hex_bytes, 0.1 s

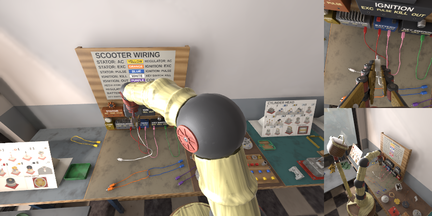R -155 574 525, -5 98 20, 97 0 24, 11. Base. Camera 863, 0 65 76, 100 0 0

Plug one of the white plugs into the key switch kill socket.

7FF8CA8E37F2805848FF3800800800
